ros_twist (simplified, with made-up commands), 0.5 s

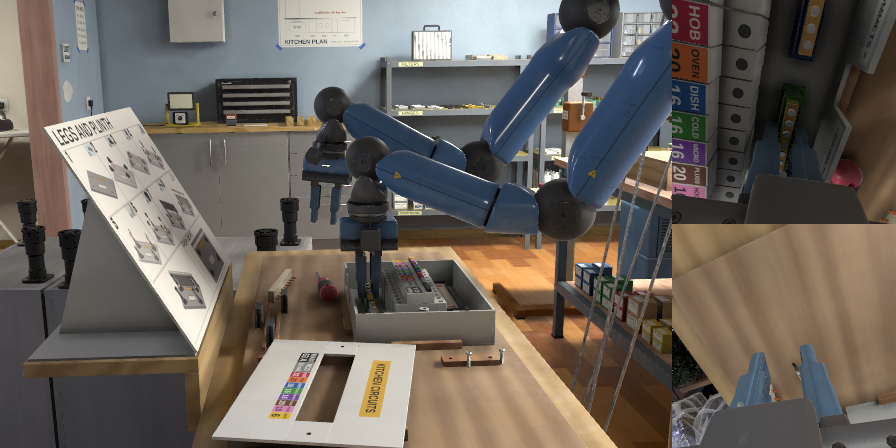R 604 -205 116, 9 0 -100, -98 20 -9, 29. L 538 61 40, 1 0 -100, 100 0 1, 12. Base. Camera 645 1301 414, -4 -98 -20, -100 5 -1

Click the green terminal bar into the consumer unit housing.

right_twist: {linear: {x: 0.000, y: 0.000, z: 0.000}, angular: {x: 0.00, y: -0.01, z: 0.00}}
right_gripper: {position: 0.029}
left_twist: {linear: {x: -0.001, y: -0.001, z: -0.011}, angular: {x: 0.00, y: 0.00, z: 0.00}}
left_gripper: {position: 0.000}
cmd_vel: {linear: {x: 0.000, y: 0.000}, angular: {z: 0.000}}
